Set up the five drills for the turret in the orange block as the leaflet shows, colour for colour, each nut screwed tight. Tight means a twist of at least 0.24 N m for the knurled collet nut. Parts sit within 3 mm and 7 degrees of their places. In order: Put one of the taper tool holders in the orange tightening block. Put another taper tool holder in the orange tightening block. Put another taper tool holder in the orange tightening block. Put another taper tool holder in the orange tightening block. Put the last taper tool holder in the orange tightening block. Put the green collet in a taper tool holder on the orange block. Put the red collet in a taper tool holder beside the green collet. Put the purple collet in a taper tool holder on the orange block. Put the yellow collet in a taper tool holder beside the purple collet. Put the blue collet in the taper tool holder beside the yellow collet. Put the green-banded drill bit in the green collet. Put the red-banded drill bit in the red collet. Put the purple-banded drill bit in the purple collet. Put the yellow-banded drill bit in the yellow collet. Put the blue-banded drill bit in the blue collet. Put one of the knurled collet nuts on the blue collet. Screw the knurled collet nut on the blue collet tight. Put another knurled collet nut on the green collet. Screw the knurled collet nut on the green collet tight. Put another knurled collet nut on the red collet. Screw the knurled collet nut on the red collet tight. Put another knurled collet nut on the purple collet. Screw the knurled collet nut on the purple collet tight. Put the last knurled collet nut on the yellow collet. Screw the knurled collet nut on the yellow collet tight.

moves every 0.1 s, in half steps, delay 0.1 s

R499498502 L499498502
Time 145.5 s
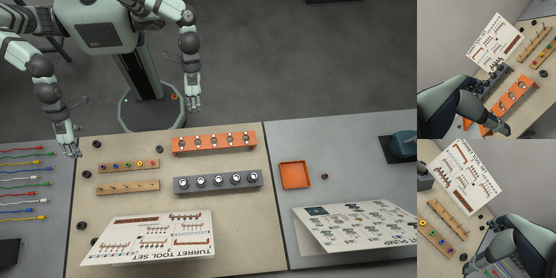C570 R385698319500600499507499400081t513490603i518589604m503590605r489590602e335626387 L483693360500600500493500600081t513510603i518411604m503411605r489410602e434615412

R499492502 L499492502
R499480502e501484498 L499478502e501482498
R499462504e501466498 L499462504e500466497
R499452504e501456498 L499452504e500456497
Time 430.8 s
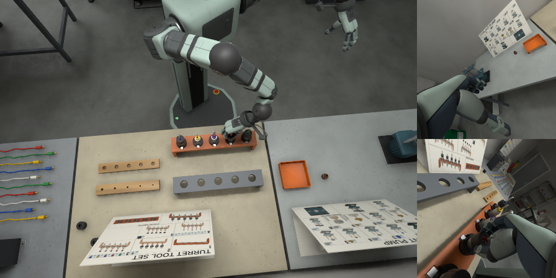C570 R524735338500600499400500490025t511521604i520558605m505559605r491536547e511641361 L623683415500600499441500580081t513510603i518411604m503411605r489410602e553604433

R497502503501530498500t510538481m499480491
R496502502500530500500
R496502502500530500500e503508497
R497502503500530500500
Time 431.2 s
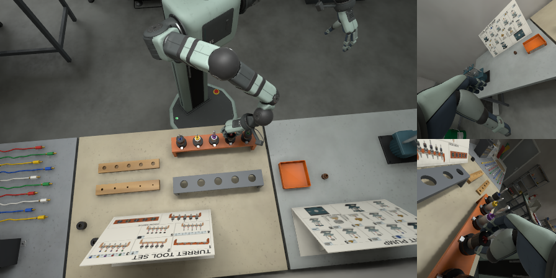C570 R524735338500600499401500511025t509521604i520558605m505559605r491536547e510643359 L623683415500600499441500580081t513510603i518411604m503411605r489410602e552604433

R497500503501522498500t513539480
R497502503501516498500
R497502503500512500500
R497500503500512500500
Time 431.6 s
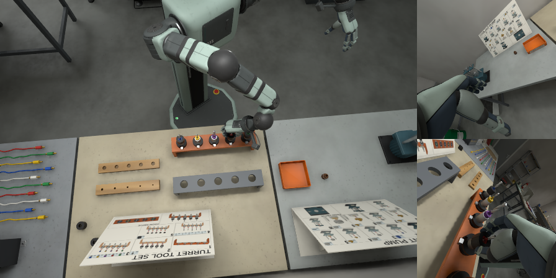C570 R524735338500600499403501526025t508521604i520557605m505559605r491536547e509643358 L623683415500600499441500580081t513510603i518411604m503411605r489410602e553604433

R499498502500500500500
Rt515539480
hold
hold
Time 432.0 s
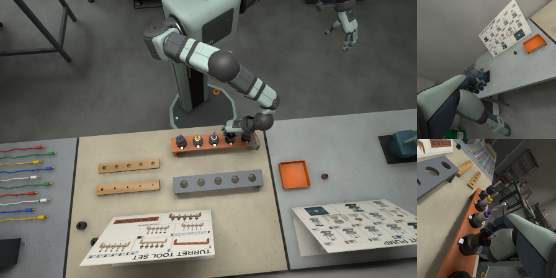C570 R524735338500600499404500527025t509521604i520558605m505559605r491536547e510644358 L623683415500600499441500580081t513510603i518411604m503411605r489410602e553604433

hold
Rt506537481
hold
R499500504501506498500
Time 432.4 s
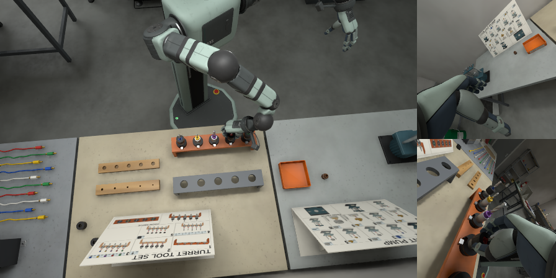C570 R523735338500600499404500527024t517522604i520557605m504559605r491536547e510644358 L623683415500600499441500580081t513510603i518411604m503411605r489410602e553604433

R500500506501510498500
R500500506501514498500
R502500504501516498500t504537482
R500500506501518498500
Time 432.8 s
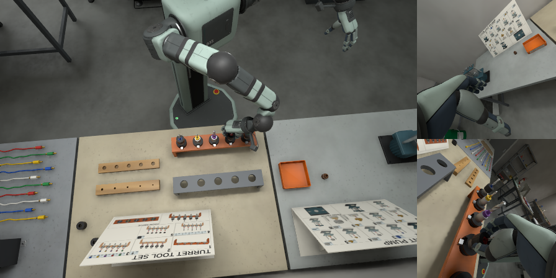C570 R523735338501600499405501533024t516521604i520557605m505559605r491536547e509644357 L622683415500600499441500580081t513510603i518411604m503411605r489410602e553604433

R500500506500516500500e500502500
R500502506500516500500
R500500506500516500500
R500500506501516498500
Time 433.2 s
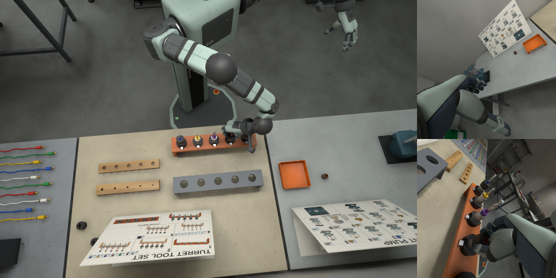C570 R523735337500600499409501542024t513521604i520556605m505560605r491536547e508644356 L622683415500600499441500580081t513510603i518411604m503411605r489410602e552604433

R500502506501516498500
R502502507501516498500t500530484i498485494m500476489
R502500504500516500500t496517490i499487495m500490497
R504500501501514498500
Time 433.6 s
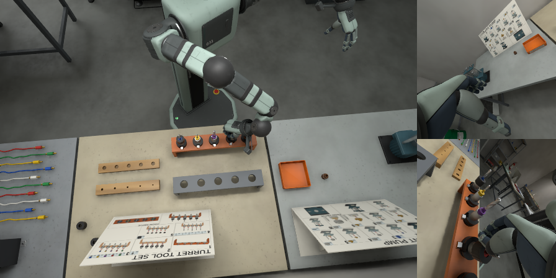C570 R523735338500600499415501552000t521543597i517547603m504545600r491536547e506645354 L622682415500600499441501580081t513510603i518411604m503411605r489410602e552604433

R506502500501514498500
R504502501500510500500
hold
hold
